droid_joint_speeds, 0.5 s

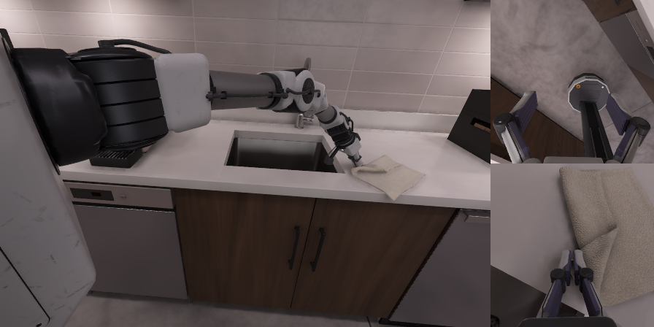R joints 79 83 32 -27 -25 46, 60 -1031 23, -28 -59 -76, -95 29 12, 3. L joints 133 0 58 0 -74 0, 679 247 329, 0 0 -100, 0 -100 0, 96. Torso joints 731. Camera -233 -177 448, 64 -58 -50, -66 -75 4

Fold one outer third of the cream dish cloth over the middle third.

[0.19, 0.01, -0.21, -0.44, -0.84, 0.83, 0.94, 0.01, 0.00, 0.01, 0.00, 0.01, 0.00, 0.00, 0.000]
